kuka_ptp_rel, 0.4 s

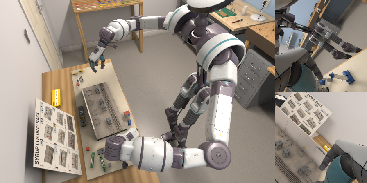R joints 58 61 -42 120 58 -73 28, 639 -263 1083, 0 0 -100, 94 34 0, 18, tips 21 31 153, 23 85 155, 9 55 93. L joints 58 53 -44 89 116 -105 -134, 585 292 1002, 10 -50 -86, 93 35 -9, 12, tips 22 -35 153, 23 -81 155, 8 -54 93. Torso joints 543. Base. Camera 686 809 1958, -21 -64 -74, -95 31 -1

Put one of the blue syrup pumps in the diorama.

R: PTP_REL {A1 -0.08, A2 -0.03, A3 -0.05, A4 -0.06, A5 -0.03, A6 0.04, A7 -0.02}
R: GRIP(17.9)
L: PTP_REL {A1 1.07, A2 -0.06, A3 -1.59, A4 -0.79, A5 0.63, A6 -0.56, A7 -1.31}
